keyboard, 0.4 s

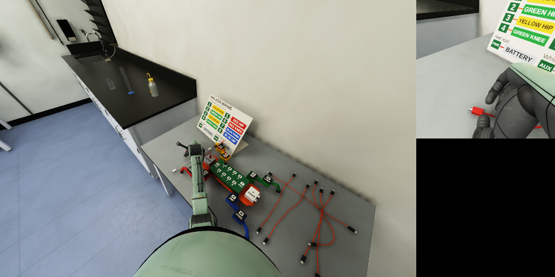R -140 743 637, -47 87 18, 39 2 92, 12, tips 23 34 128, 23 78 130, 8 53 89, -13 48 79. Base. Head 0 44. Camera 772, 0 69 72, 100 0 0

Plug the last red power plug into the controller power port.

> a10 f24 w15 e1
